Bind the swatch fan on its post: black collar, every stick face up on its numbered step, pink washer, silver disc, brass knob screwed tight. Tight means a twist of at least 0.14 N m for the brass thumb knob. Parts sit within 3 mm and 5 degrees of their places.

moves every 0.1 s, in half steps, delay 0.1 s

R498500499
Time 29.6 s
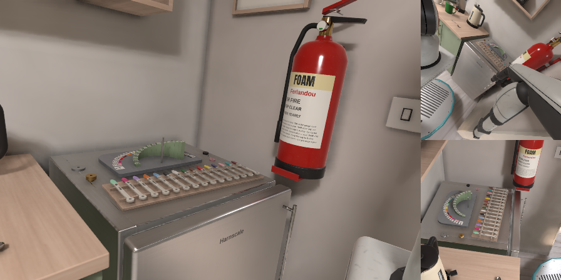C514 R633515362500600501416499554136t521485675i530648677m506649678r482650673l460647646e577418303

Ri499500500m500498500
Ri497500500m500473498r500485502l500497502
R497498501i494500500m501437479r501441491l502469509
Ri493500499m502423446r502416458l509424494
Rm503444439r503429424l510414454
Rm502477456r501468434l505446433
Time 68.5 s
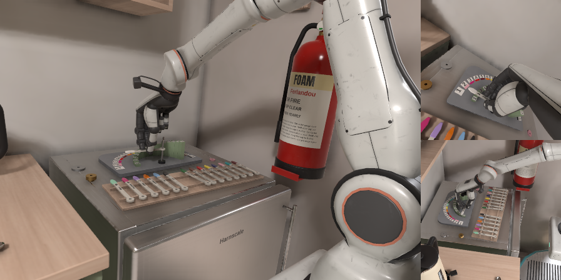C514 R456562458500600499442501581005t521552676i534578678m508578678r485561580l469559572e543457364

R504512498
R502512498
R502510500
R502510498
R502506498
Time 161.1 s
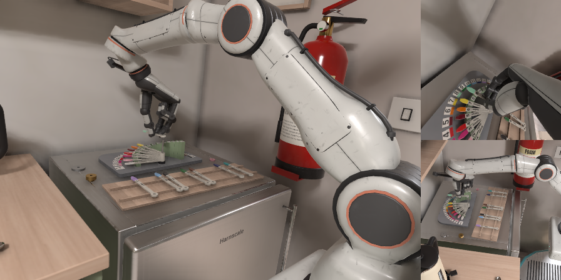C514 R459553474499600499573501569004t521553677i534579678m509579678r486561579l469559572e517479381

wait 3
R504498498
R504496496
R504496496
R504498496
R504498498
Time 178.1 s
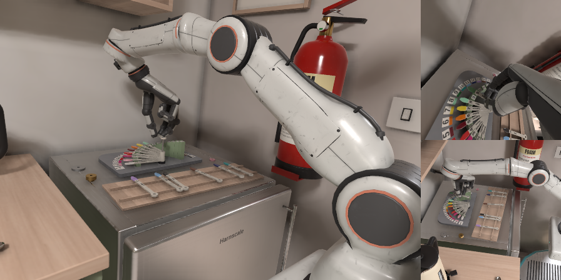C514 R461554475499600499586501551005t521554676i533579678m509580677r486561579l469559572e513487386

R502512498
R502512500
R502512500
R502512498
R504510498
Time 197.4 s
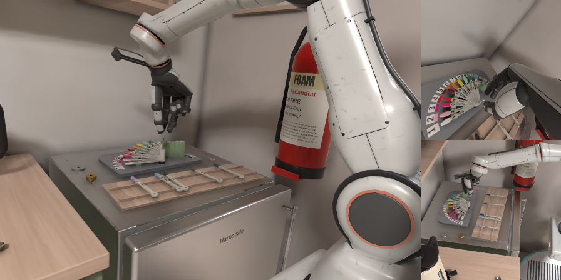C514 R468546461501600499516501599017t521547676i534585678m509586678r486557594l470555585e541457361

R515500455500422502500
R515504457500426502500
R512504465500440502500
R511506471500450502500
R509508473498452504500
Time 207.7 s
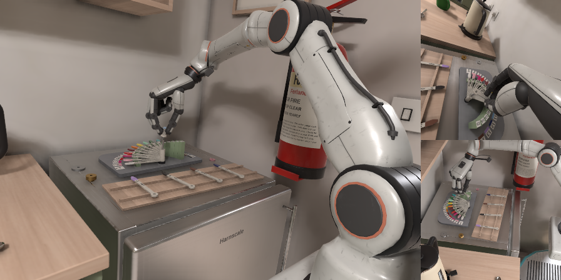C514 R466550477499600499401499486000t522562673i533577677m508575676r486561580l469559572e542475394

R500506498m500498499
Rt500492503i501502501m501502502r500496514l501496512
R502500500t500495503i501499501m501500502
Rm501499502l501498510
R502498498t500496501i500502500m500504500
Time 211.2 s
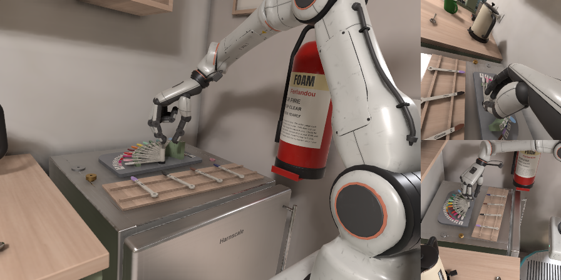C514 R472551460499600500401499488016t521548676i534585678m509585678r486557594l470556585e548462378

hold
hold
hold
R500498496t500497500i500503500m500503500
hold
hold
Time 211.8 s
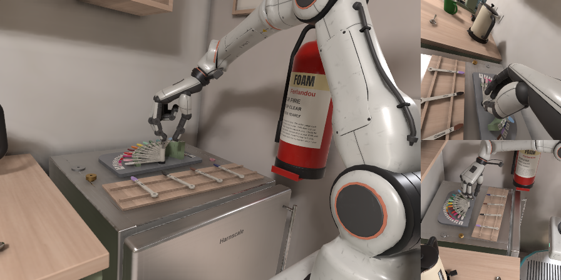C514 R473551460499600500401499488019t521547676i534587678m509587678r486557594l470556585e548462378

hold
R502492498
R502484498
R502478500
R502476500
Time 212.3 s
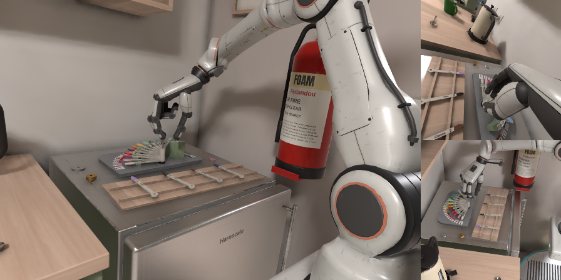C514 R473548460499600500401499488022t521545676i534588678m509588678r486557594l470556585e548462378

R501482506500502500500
R500492516500504500500
R498502536500506500500
R495508560500510500500
R492510584500514502500
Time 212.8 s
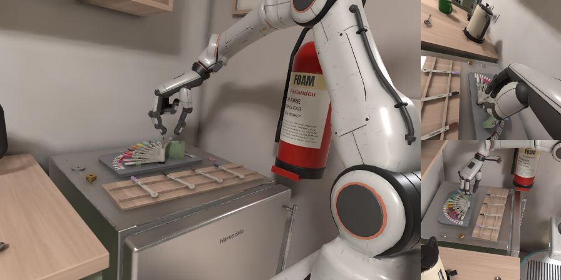C514 R472547468500600499400500493022t521545676i534588678m509588678r486557594l470556585e547465383

R492512606502518502500
R492514606502520500500
R493516594502518500500
R494518566504512502500
R498520534504506502500
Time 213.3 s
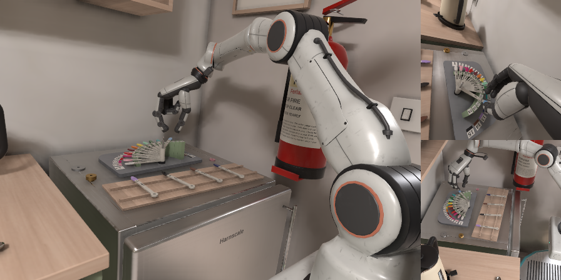C514 R469551492499600498400500508022t521545676i534588678m509588678r486557594l470556585e542481400

R499520510
R500518500
R500514498
R500514500
R500518500
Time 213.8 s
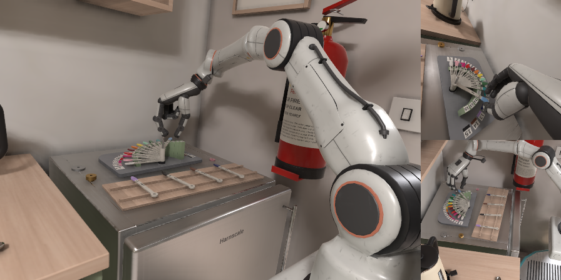C514 R469557494499600499400499509022t521545676i534588678m509588678r486557594l470556585e542482401

R502518498
R502510498t500505500i500496500m500495500
hold
Ri500496500m500495500
Rt500504500i500495500m500495500
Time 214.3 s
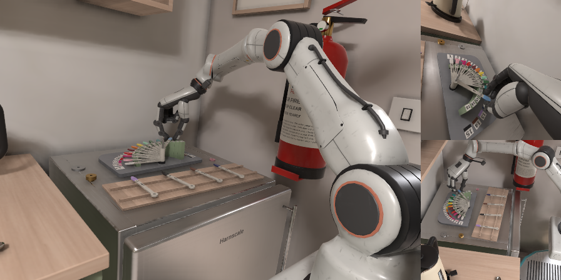C514 R469559494499600499400499509013t521549676i534585678m509583678r486557594l470556585e542483402

Rm500495500
Rt500504500i500495500m500495500
Rt500499500i500501500m500495500
Rm500494500
Rt500505499i499497499m500499499r500500499l500500499
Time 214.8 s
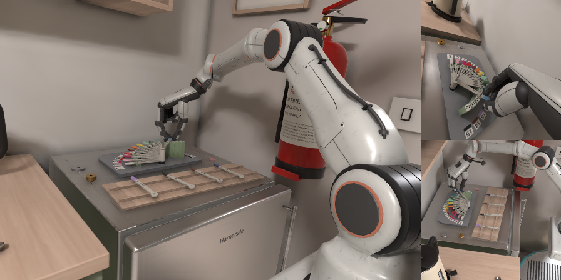C514 R469559494499600499400499509009t521549677i534583678m509576679r486557594l470556585e542483402

Rt501512497i499494499m499499498r500500496l500500497
Rt501510497i499495499l501500496
Rt501506498r500500496l501501496
Rt501506498i499495498r500500496l501501496
Rt501507498i499494498m500497499r500500496
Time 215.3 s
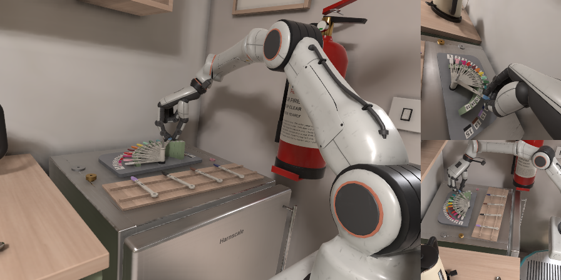C514 R469559494499600499400499509006t521552676i534582678m508577677r486557588l470556579e542483402

Rt501508498r500501496l501501497
Rr500501496l500501497
Rr500501496l500501497
Rr500501496l500501497
Rm500498499l500501497
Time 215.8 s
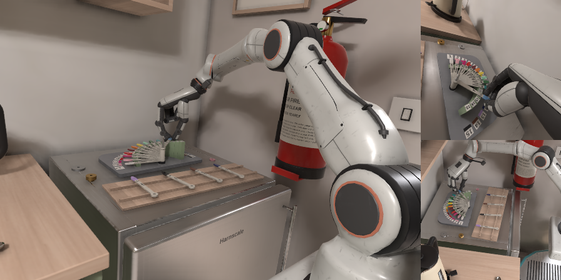C514 R469559494499600499400499509005t521552676i534582678m508577678r486558582l470558575e542483402

Rr499502498l500501498
hold
hold
R500494498i499494498r500502499
R500492498
R500490498
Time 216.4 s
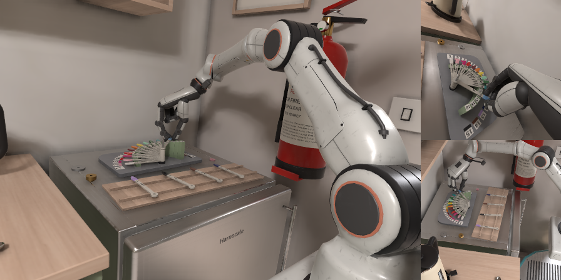C514 R469559494499600499400499509005t521552676i534581678m509577678r486560580l469559573e542483402

R498492498500496500500
R490494499500490500500
R484496498500484500500
R482498498500482500500
R484498498500482500500
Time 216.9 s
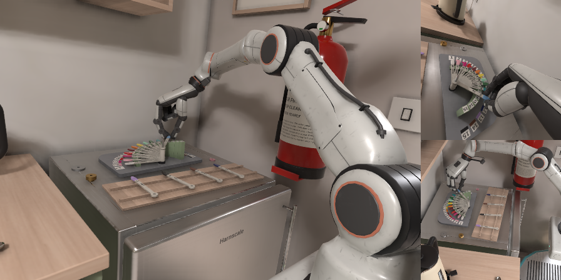C514 R467558494499600500400499500005t521552676i534581678m509577677r486561580l469559572e540488405

R484500496500482500500t501510497i498493498
R486500496500486500500m500497499
R494502497t501511497i498492498
R500502498i499492497
hold
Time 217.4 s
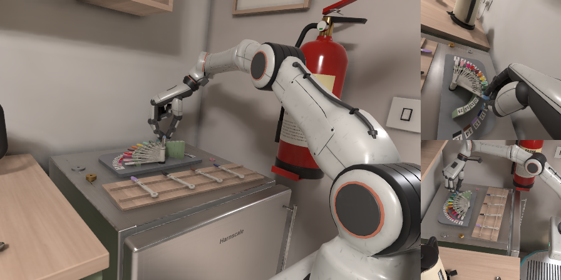C514 R463558494499600500401499489005t521553676i533581679m509577678r486561580l469559572e537494408

hold
hold
hold
hold
Rt500505498i499496498m500499499
Rt499500500i500499500m500499500
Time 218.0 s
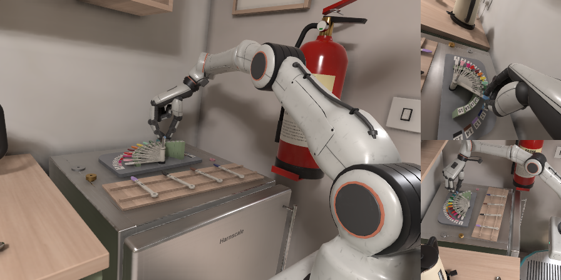C514 R463558494499600500401499489005t521552676i534581678m509577678r486561580l469559572e537494408

Rt500499500i500501500m500501500
Rt500499500i500502500m500502500
Rt500498500i500502500m500503500
Rt500498500i500503500m500503500
Rt500494500i500506500m500510500r500497504l500500503
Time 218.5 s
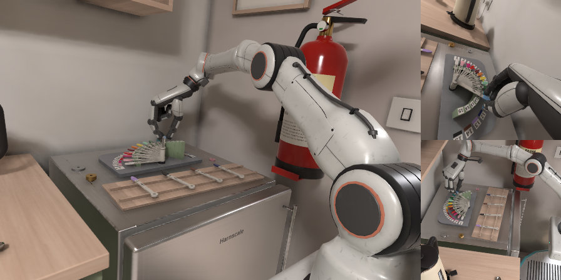C514 R463558494499600500401499489011t521549677i534584678m509580678r486561580l469559572e537494408

Ri500504500r500496505l500498505
Rr500497509l501496506
Rr500500506l501498507
Rt501500500r500500504
Rr500500503l500501504
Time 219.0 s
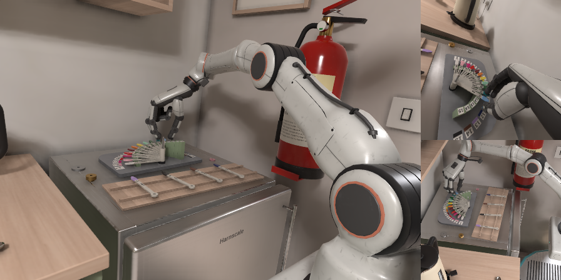C514 R463558494499600500401499489022t521545677i534588678m509588678r486558589l469556581e537494408

Rr500500503l500500503
Rr500500503
R500496498r500500503l501499501
R500490498
R502480498
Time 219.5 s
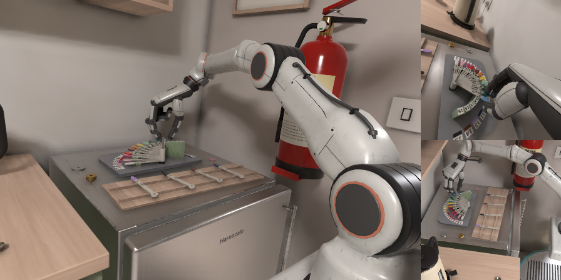C514 R463558494499600500401499489022t521545677i534588678m509588678r486557594l470555584e537494408

R502472498
R502470498
R500472498
R500480498
hold
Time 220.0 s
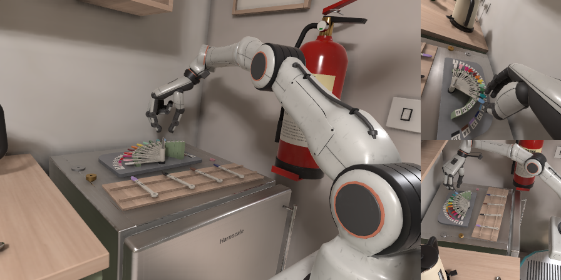C514 R463551494499600500401499489022t521545677i534588678m509589678r486557594l470555584e537494408

hold
R502498498
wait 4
R507498495500508500500t500505500i499495500m500495500
R513498491500516500500
R524496485500526500500t500501500i500498500m500499500
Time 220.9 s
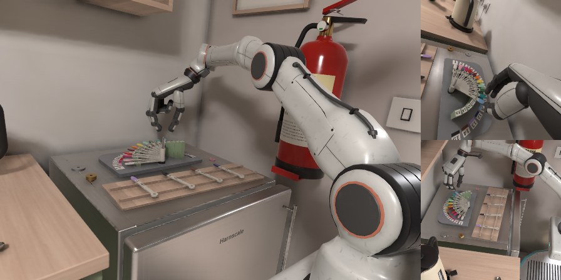C514 R464551494499600499400499493018t522547677i534586678m509586678r486557594l470555584e539489406

R531496479502534500500t500505499i500497499m500498499r500500498l500500499
R537496476502542500500t500501500i500499500m500499500r499500500l500500501
R544496471502550500500
R550496468502556500500r500500501l500500501
R554496466502562500500
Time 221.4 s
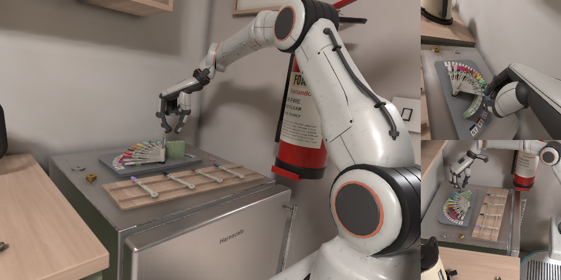C514 R474551488499600499405499532012t522550676i533583678m509584678r485557594l469555585e547467386

R554496466500564498500
R550496468500560498500
R546496469502554498500
R543498473502550496500
R541496475500548496500
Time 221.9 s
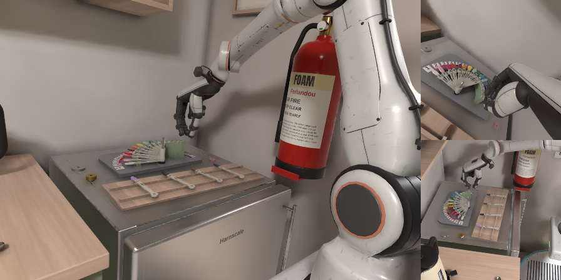C514 R488551480498600500436499577012t522550677i533583678m509583678r486557594l469555585e554455366

R539496476500548496500
R539498476500546496500
R539500476500544496500
R539502476500546496500
R543508475500550496500
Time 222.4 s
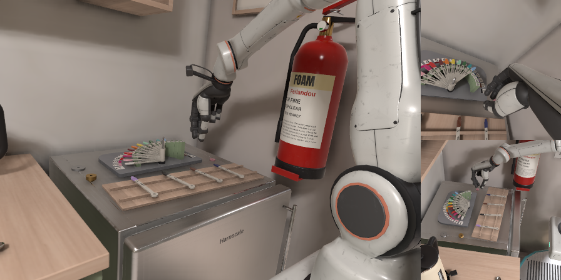C514 R498551473498600500475500597012t522550677i533583678m509583678r486557594l469555585e558452356

R545516475498554498500
R549520474500558498500
R554524472500562496500
R558528469500566496500
R558530467498568496500
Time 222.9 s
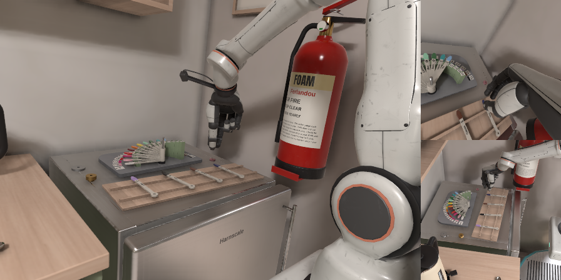C514 R511557466497600501529500596012t522550677i533583678m509583678r486557594l469555585e558451352

R554528470498564496500
R549528474498558496500
R535528480498542498500
R520528488498522498500
R508522497498508496500
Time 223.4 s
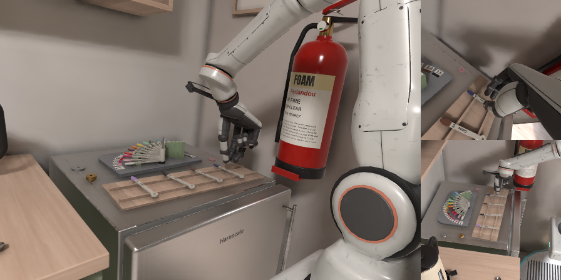C514 R523565459498600501571501571012t522550677i533583678m509583678r486557594l469555585e555452356

hold
hold
hold
hold
hold
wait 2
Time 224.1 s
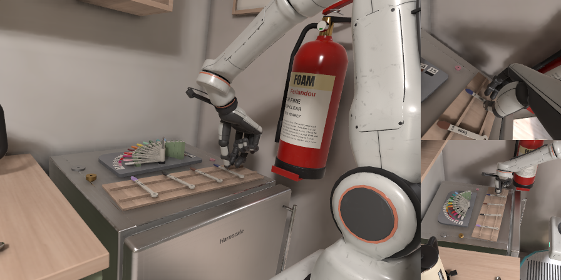C514 R524567459500600500572500569012t522550677i533583678m509583678r486557594l469555585e554453357

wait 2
R502506498
R502514500
R502520500
R502522500
R502520498
R502514498t500503500i500496500m500497500
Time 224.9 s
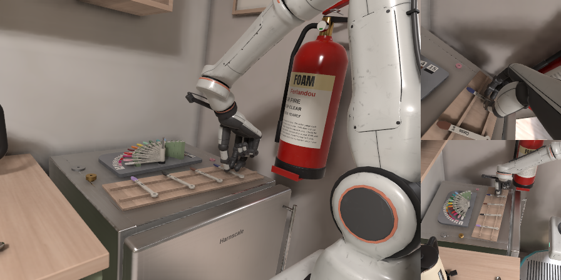C514 R524572459500600500572500569012t522550677i533583678m509583678r486557594l469555585e553454359

R502506498t500505500i500494500m500495500
R502502500500500502500i500494500m500495500
Rt499500500i500498499m500499500
Rt500505498i499497498m500499499r500500499l501500499
R500502498t501510497i499496498m500497498r500500496l501501496
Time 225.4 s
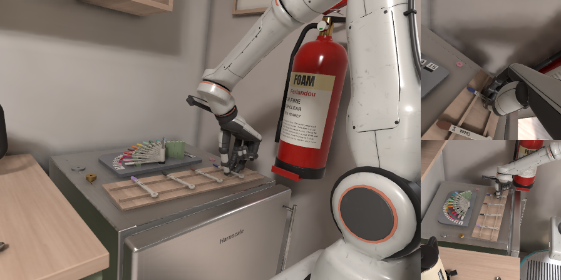C514 R524573459499600500572501569007t521551677i534579678m509580678r486557594l469555585e553454359

Rt501514495i499494498m500495497
Rt501513496r500500496l501501496
Rr500500496l501501496
Rr500500496
Rr500501496l500501497
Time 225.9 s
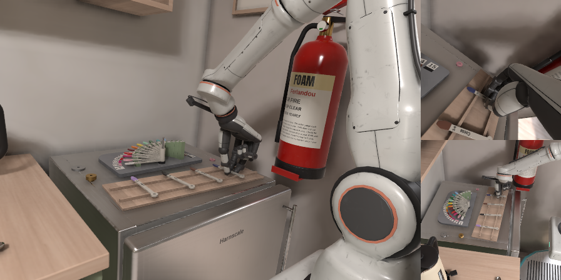C514 R524573459499600500572501569005t521553676i534579678m509580677r486557588l470557579e553454359

Rr500501496l500501497
R500494500
R500486500t502511497r499501496l500501497
R502478498
R502474498r499501497l500501497
